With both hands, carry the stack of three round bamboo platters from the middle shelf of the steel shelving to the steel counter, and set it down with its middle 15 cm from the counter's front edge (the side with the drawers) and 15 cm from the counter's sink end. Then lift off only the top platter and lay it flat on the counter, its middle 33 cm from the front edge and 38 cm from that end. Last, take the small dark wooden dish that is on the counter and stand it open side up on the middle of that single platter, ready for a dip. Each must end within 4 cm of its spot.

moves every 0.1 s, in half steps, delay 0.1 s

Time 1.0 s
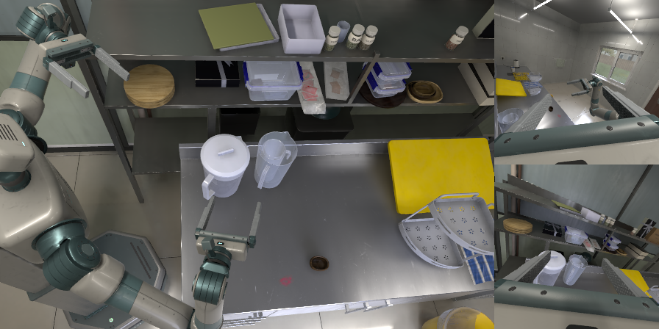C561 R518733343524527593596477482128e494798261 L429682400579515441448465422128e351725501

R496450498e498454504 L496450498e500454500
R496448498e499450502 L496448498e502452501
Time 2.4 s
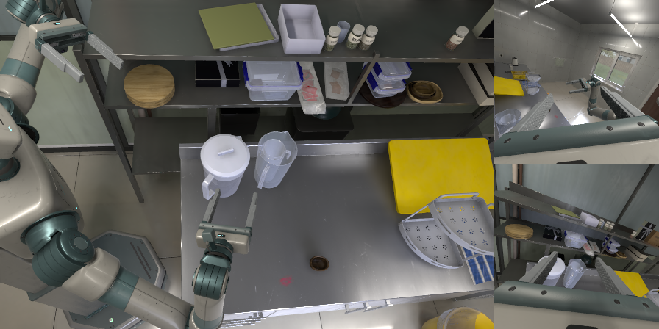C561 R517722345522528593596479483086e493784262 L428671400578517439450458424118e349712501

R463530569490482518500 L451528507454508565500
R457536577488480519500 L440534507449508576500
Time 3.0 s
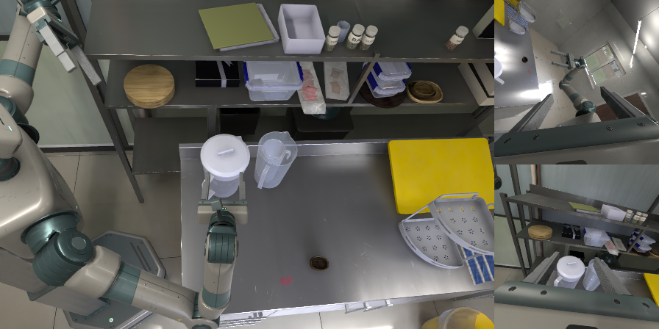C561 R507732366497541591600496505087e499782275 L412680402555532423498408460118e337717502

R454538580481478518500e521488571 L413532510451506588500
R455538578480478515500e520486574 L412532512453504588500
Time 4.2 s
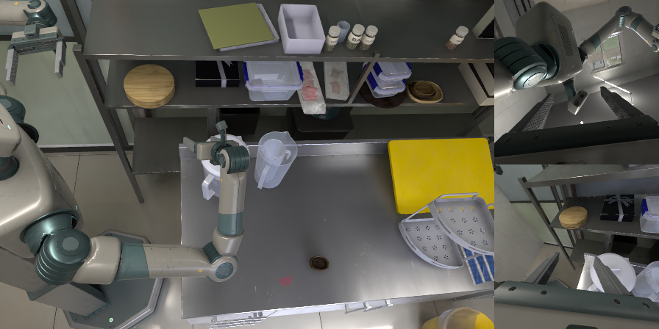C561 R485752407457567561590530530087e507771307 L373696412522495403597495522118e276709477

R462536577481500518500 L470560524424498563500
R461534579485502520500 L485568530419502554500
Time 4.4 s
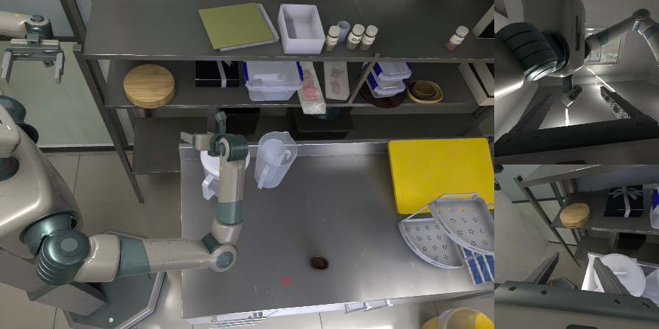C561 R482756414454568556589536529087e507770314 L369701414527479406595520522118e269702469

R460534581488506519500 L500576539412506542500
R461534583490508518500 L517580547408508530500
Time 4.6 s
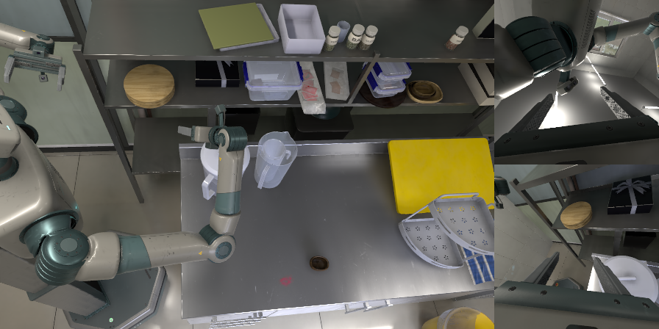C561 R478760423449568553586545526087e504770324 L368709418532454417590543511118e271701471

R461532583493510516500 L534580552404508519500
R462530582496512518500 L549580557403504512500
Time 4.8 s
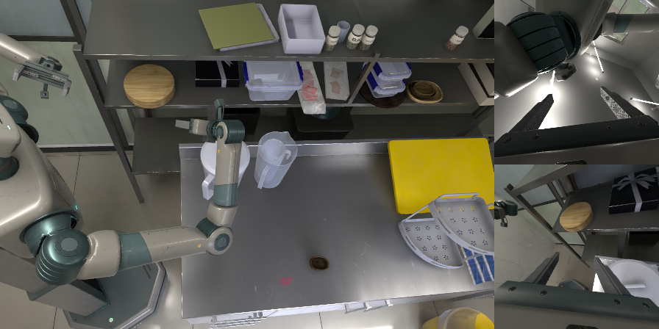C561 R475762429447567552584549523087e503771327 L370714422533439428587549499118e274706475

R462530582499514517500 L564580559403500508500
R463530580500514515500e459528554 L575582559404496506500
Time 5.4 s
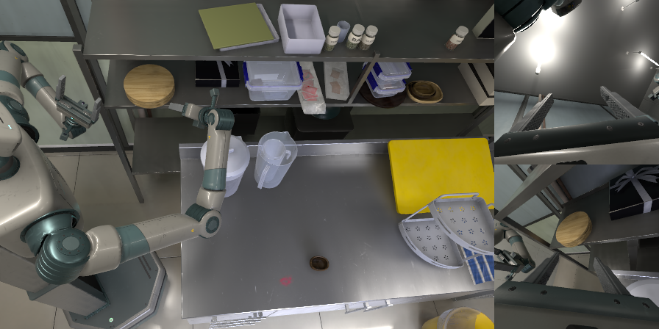C561 R465771454445560558579561513087e491777343 L391738441538408512587531461118e308767485

R467534586507514505500 L588592584402478500500e595670424
R468532584507514503500 L581594588402478500500e569662397
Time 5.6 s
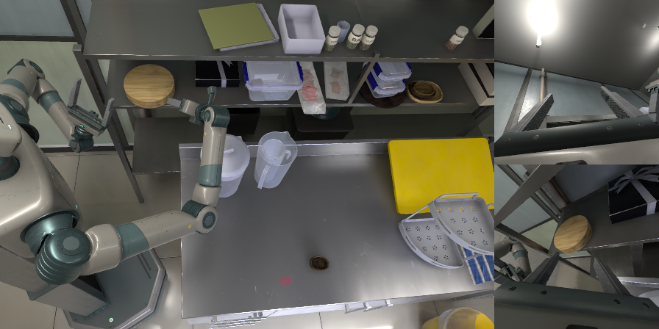C561 R463774460445558560578562511087e489778345 L397744446537413534588522459118e313775483

R468532584509514500500 L568598593400476498500e545656373
R468532584512514499500 L556600597401476496500e535644356
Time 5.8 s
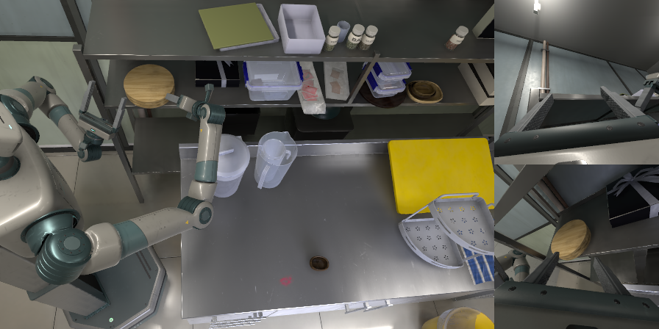C561 R460777467447556564578562509087e486780349 L405753454534427560591510460118e320790474

R468532584513514495500 L540602598401478492500e533630344
R468534584514512493500 L528604600400478489500e539616336
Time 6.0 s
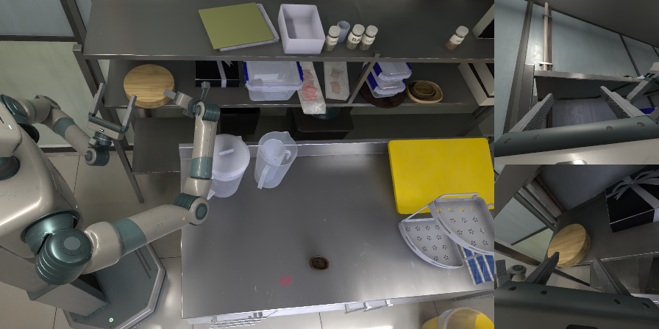C561 R457781477451554568578562508087e480782355 L410764465525454585595494468118e325809455

R469534585516512489500 L513602595402480483500e546600330
R471532581516512488500 L499596587407482479500e559582336
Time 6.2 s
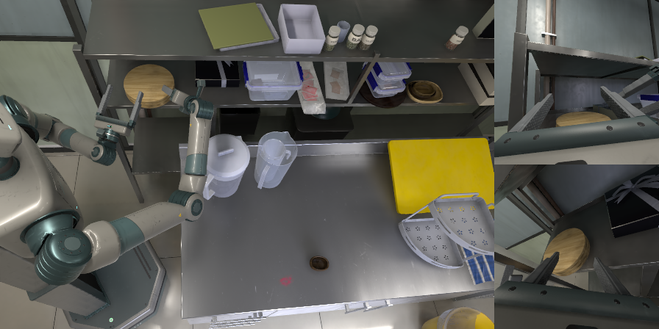C561 R455783483454553571580560508087e477782357 L412771472520474594596485476118e326814448

R473528571515510485500 L487582571421484476500e564558369
R477520558513508486500 L482564556434486476500e566538400
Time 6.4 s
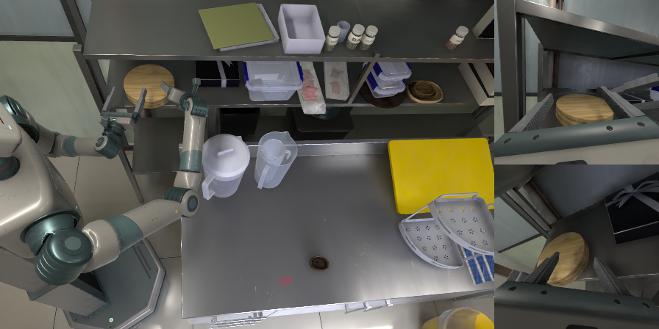C561 R451787492459551576583556508087e471784361 L412782481512505599595471490118e334824427

R482514540511504490500 L481544538454490480500e553520440
R489508526508504492500 L484524526470492485500e536508472
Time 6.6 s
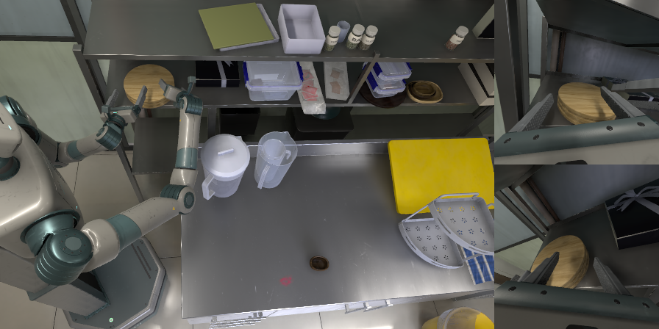C561 R450788495461550578585553508087e470784363 L411786484510518598594465497118e336826423

R494504513 L490508513484496491500
hold
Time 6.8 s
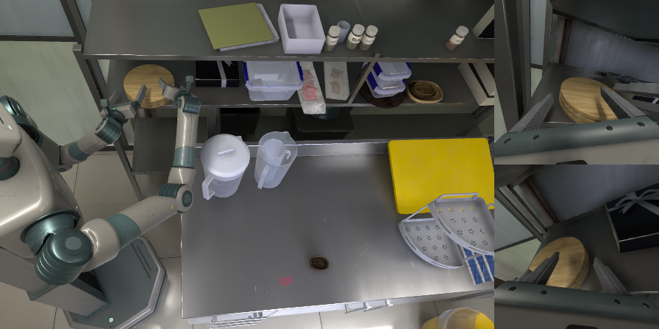C561 R449789498463549579586551508087e468784364 L410788486509526596592461502118e340827419

hold
hold
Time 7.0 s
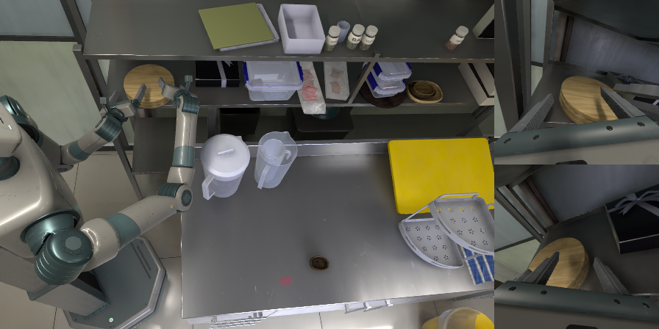C561 R449789498464549579586551508087e467784364 L410789487509528596592460503118e341827419

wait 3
R499496493 L497496497
L498494495
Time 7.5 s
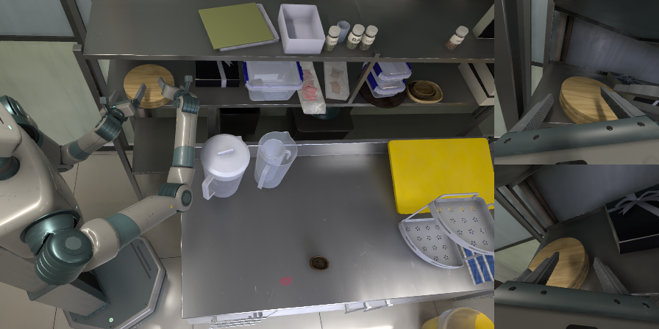C561 R449789498464549579586551508087e467784364 L409788487509528596592460503118e341827419

hold
R500496496
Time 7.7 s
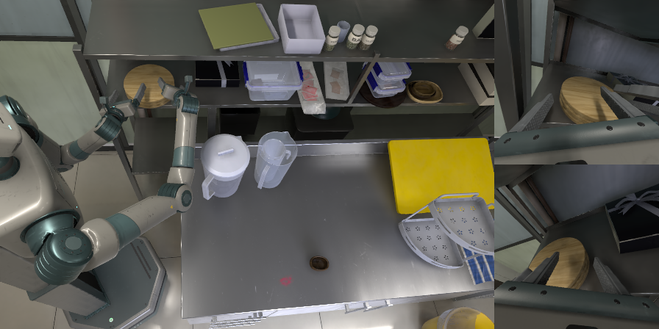C561 R449789498464549579586550508087e467785364 L409788486509528596592460503118e341827419

hold
hold
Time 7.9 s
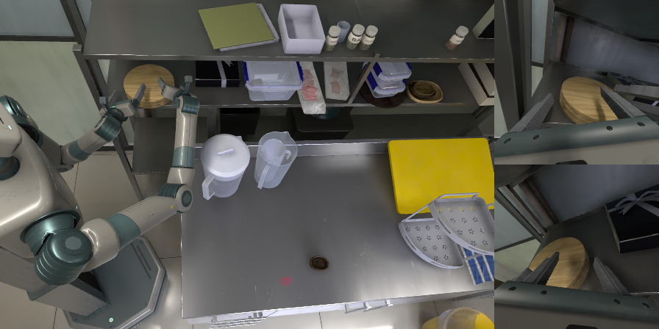C561 R449789498464549579586551508087e467784364 L409788486509528596592460503118e341827419

R497502507 L499504506498500499500
R491510520 L502512516496500500500
R485520539 L502522529493500501500
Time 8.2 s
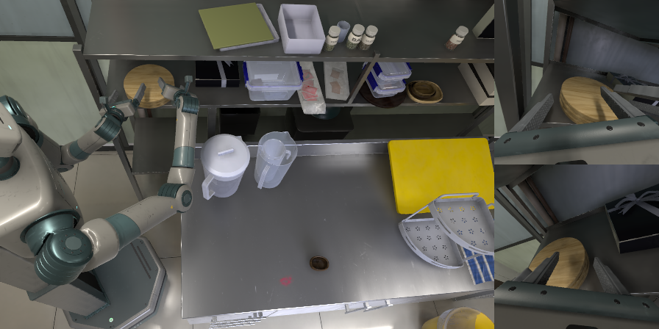C561 R449789499464549579586551508087e467784365 L409788487509528596592460503118e341827420

R478528549503500499500 L505530539493500501500
R475530546 L508532541493500501500
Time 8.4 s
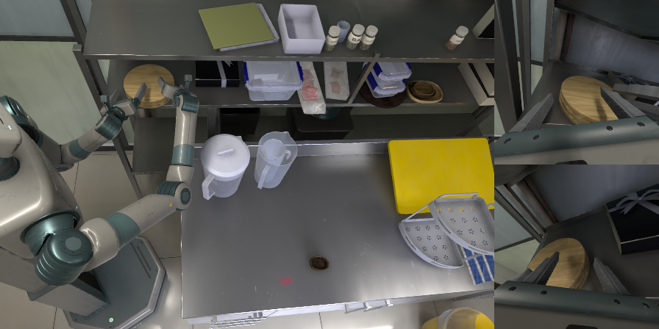C561 R448791501464549579586551508087e466783367 L410790489509530595592461504118e341826421

R477528533 L510530533493500501500
R480516515 L514520517
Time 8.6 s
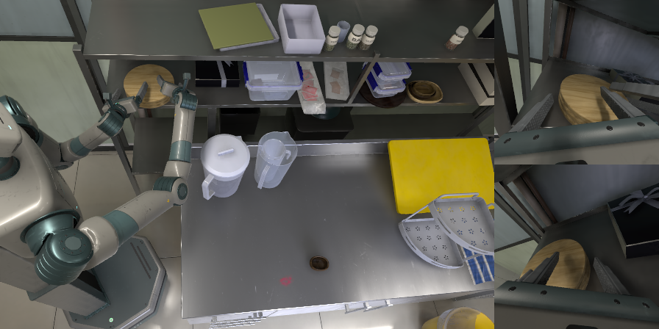C561 R446794506463548580586550509087e462782370 L410793493509532594592461505118e340826422

R482508501500500500500 L515508506498500499500
R480500491499498502500 L521500503500502496500
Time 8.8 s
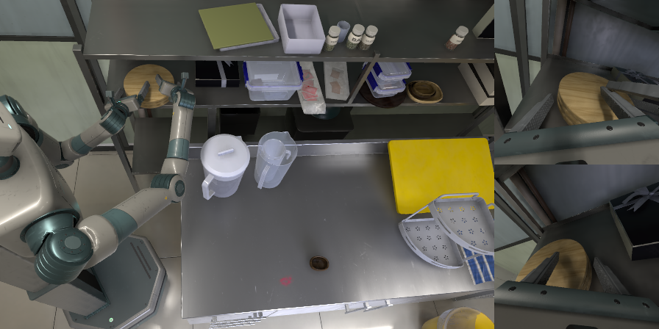C561 R444796509464548580586550509087e461782371 L411796496508534594592462506118e340826423

R476498490499498506500 L525496502501504494500e509498510
R470496489499496508500e503500499 L529498504501506492500e505498513
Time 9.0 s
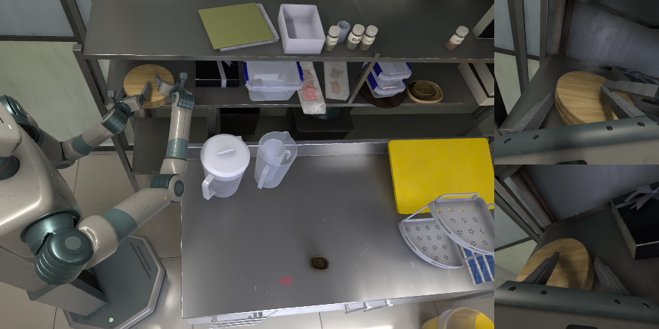C561 R443797508463548580586550509087e460782371 L413796496509534594592461505118e341826423

R464496488498496510500e506496501 L533496504501508492500
R461492489 L533492504503510493500
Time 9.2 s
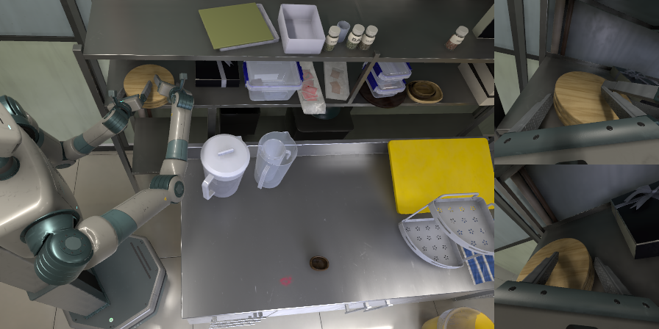C561 R443796508464548580586551509089e460782371 L413796496508534594592461506121e342826424

R460486491 L531486503
R459476493 L528476501
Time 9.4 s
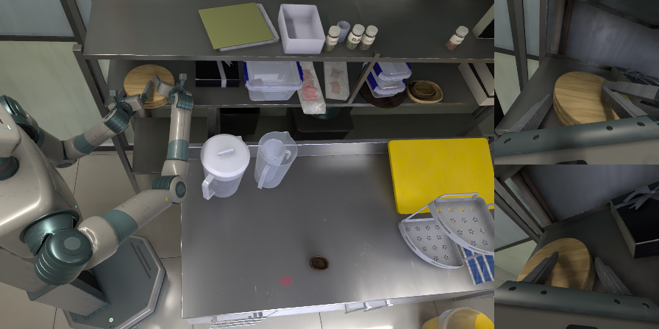C561 R443796507464548580586550508091e462782370 L414796497508534594592462507123e343825424

R459466495497492512505 L527464499505512489505
R458458492 L525456498
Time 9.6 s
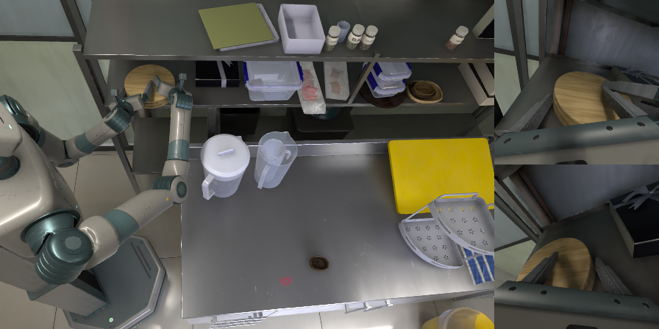C561 R443796508466549580587549507091e463782370 L414796497507535593592462507123e344825425

R456458491 L523458497
R456466491 L524468500
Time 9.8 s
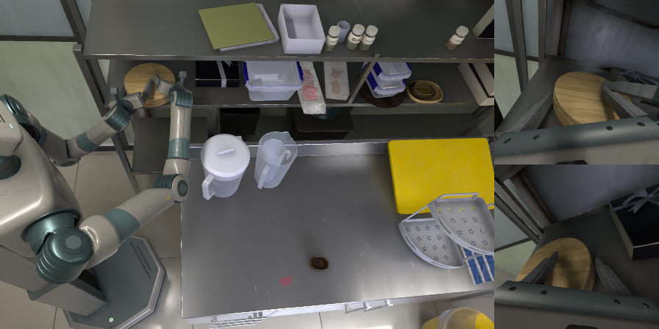C561 R444794508466549580587549507091e463780370 L414793497507535593592462507123e346825425

hold
L526486500
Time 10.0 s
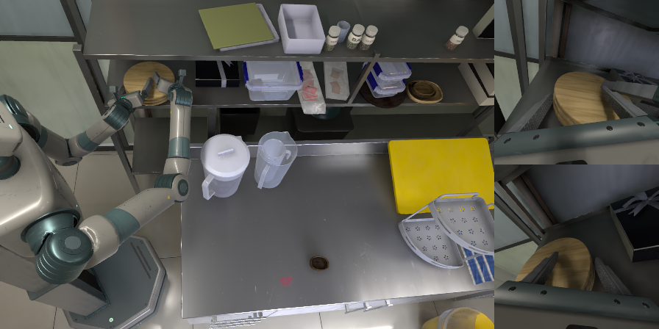C561 R443791507466549580587549507091e464780371 L414791497507535593592462507123e348825426

hold
hold
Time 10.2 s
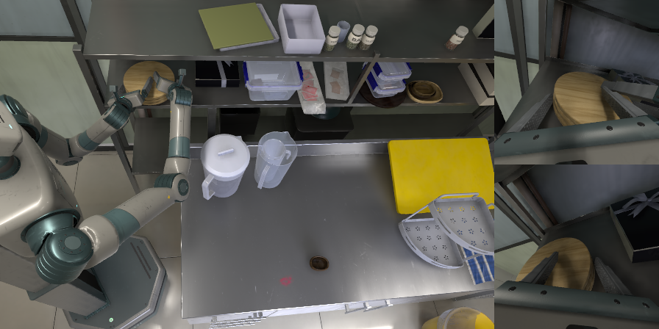C561 R443791508466549580587549507091e464779371 L414790497507535593592462507123e348825426

R467488490 L535488496
R479488484501492513500 L548490490
R500490474501494513500 L569492482506514487500
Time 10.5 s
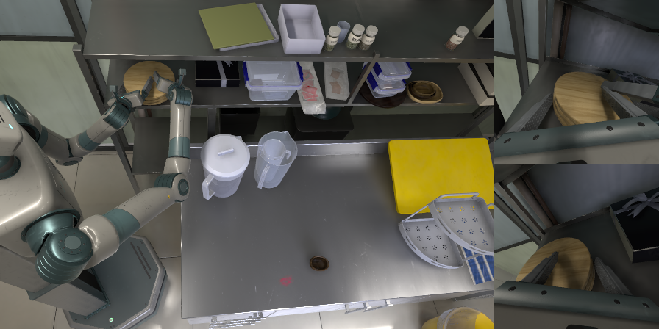C561 R444791507466549580587549507091e465779370 L415790497507535593592462507123e350825426

R521492461499496513500 L587494471505516489500e534500493
R541492442498502514500 L605492454505522489500e540500489
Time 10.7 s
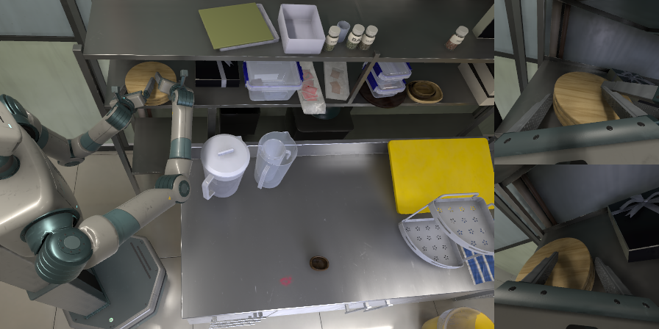C561 R446791506466549580587549507091e466780369 L417790496507535594592462507123e351825425

R552490422498506514500 L614490439505528489500e540500485
R553488405501512513500 L614486423505534489500e531502479
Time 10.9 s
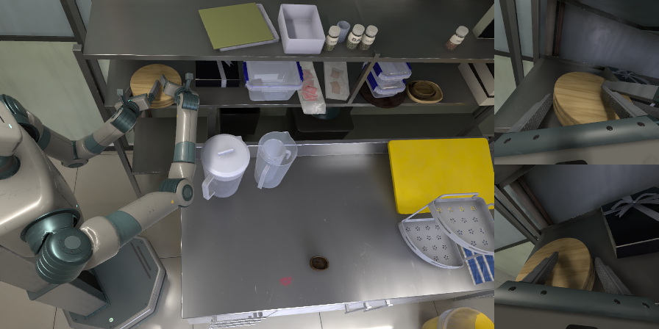C561 R455791501469549581587549504091e472783362 L426791492510535593593462504123e358825423

R547484392501516513500 L608482414506538487500e522502479
R536482383501520513500 L598480405503542488500e511504479
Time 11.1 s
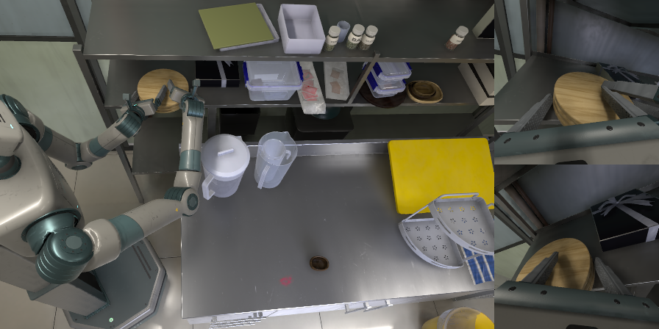C561 R464791493474549583587549498091e476787353 L434791485516535592593462498123e361825420

R527480379501522513500 L589478401503544488500e504504482
R518478375503524514500 L580476397503546488500e499504482
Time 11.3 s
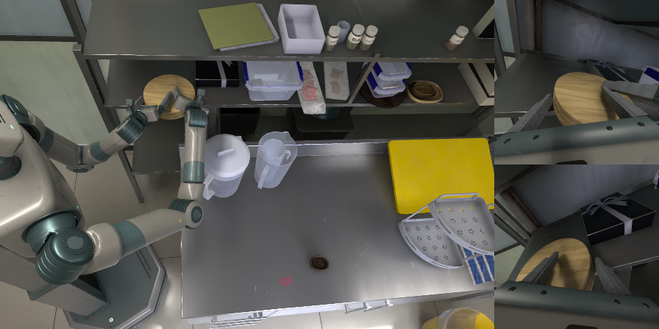C561 R469790485480549585587549492091e478789349 L438790479522535591592462492123e362825419

R512476374503524514500 L575474393503546488500e495504482
R506476372503524514500 L571472389501546487500e496504483
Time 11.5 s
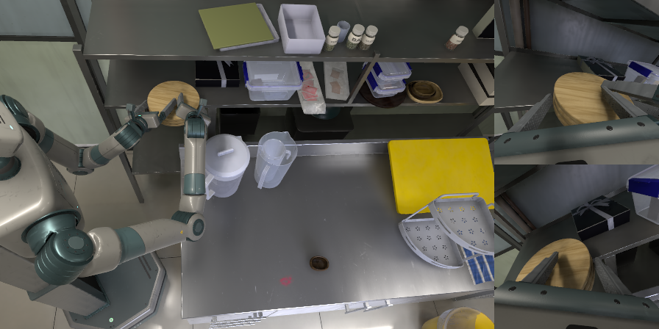C561 R474789474488549586586549484091e480794340 L443789471531535588591462483123e363826416

R503474373503524512500 L568472386501546487500e499504482
R500474371505522513500 L567472383501546487500e502504481
